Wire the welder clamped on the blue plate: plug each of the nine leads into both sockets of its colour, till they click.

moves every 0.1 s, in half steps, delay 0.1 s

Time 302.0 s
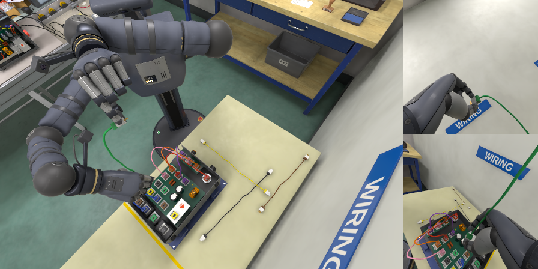C564 R447637280512596526597495475008t515531624i516564625m507543574r490541566l478539559e361630311 L460566290543556430471583548004t515468624i517442625m507455563r490457556l478458551e504585360

R502500496498498501500t499503500i500496500
R500502497t499503500i500496500
Rt500503500i501496500
R500500500t500504500i500496500
Ri500496500
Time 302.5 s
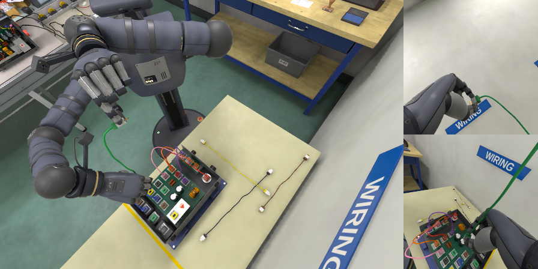C564 R447638279511596526597495476000t515535624i516558625m507543574r490541566l478539559e361630311 L460566290543556430471583548004t515468624i517442625m507455563r490457556l478458551e504585360

Rt500504500i500495500
Rt500504500i501495500
Rt500504500i501495499
Rt500505500i501494499
R500504500501502502500t500507500 L506508501500504500500
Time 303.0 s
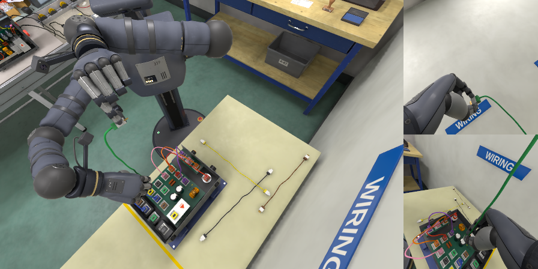C564 R447637279511596526597495476000t515538625i517554626m507543574r490541566l478539559e361630311 L460566290543556430471583548004t515468624i517442625m507455563r490457556l478458551e504585360

R500512500501504502500t500507499i501494498 L513520501502508499500
R501522502501508502500t500504499i501495499 L526536498503514500500
R503530500501510502500t500508497i501490497m500500499r500500499 L535552497506522501500
R502536499502514503500t501512495i502485495m500500497r500500497l501500497e479508505 L542564497506528501500
R500540500502516503500t501514494i503484494e479508505 L545570497507530503500
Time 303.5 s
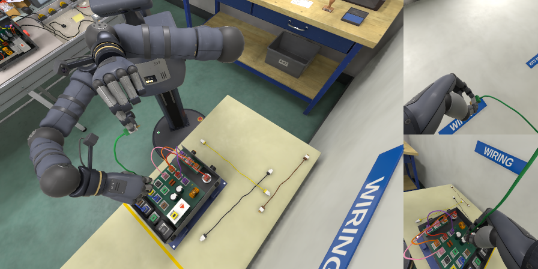C564 R447643279511596526595497470000t515540625i516554626m507543574r490541565l478539559e359632312 L465575289534558426478581554004t515468624i517442625m507455563r490457556l478458551e521594360

R498540501501516504500m500500497r500500497 L546574499508530501500
R498542501502516506500m500500497r500500497l501501498 L545574497508530501500e587570528
R500540500502516503500t500515495m500500497l501501498 L546572496508530501500e587564538
R500542500502516503500m500500497r500500497l500500498 L546574496507532500500
R500540500502516503500i500487495m500500497l500500498 L546572496507532500500
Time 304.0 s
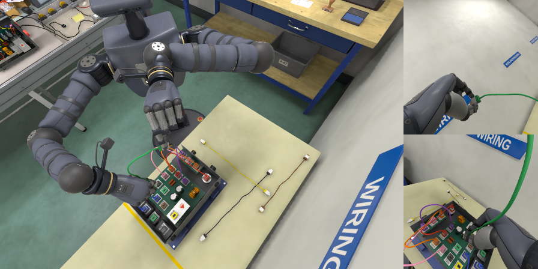C564 R447654279512596526590501456000t517540625i519552626m507543569r490540561l479540555e354636313 L477596288511564424494577563004t516468624i517441625m507455563r490457556l478458551e545613368

R501540502502516503500m500500497r500501497l500500498 L546574496508530501500
R498542501501516504500m500500497l500501498 L546574496507530503500
R497542500501518504500r500501498 L545574494507532503500e557554570
R498542501502518503500m500501498r500501498l500501499 L545572494508532501500
R501540502502516503500l500501499 L544570496507530500500
